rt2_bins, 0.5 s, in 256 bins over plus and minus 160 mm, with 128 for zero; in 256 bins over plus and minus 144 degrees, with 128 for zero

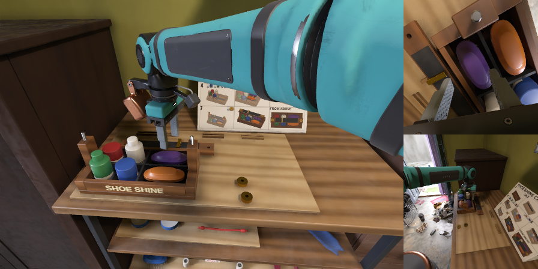R 498 631 920, 0 0 -100, -100 -4 0, 54. Camera 98 366 1245, 77 32 -55, 38 -92 -1

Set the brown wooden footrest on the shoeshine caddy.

0 144 142 121 128 128 84 119
